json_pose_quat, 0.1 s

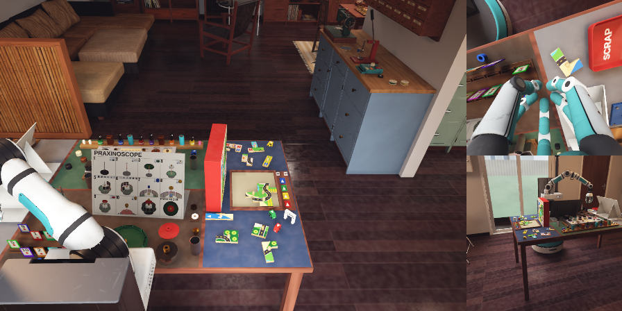R 377 573 925, 0 -1 -100, 94 34 0, 23, tips 0 -19 147, 18 -6 146, 11 16 146, -11 16 146, -19 -6 146. Base. Camera -454 -326 1880, 80 -3 -60, -2 -100 2
{"arm": {"position": [0.377, 0.573, 0.925], "rotation": [0.002, 0.573, 0.819, -0.003], "gripper": 0.023, "thumb": [0.000, -0.019, 0.147], "index": [0.018, -0.006, 0.146], "middle": [0.011, 0.016, 0.146], "ring": [-0.011, 0.016, 0.146], "little": [-0.019, -0.006, 0.146]}, "base": [0.000, 0.000, 0.000]}

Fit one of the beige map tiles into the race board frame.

{"arm": {"position": [0.380, 0.625, 0.916], "rotation": [0.001, 0.566, 0.825, 0.002], "middle": [0.011, 0.015, 0.146]}}
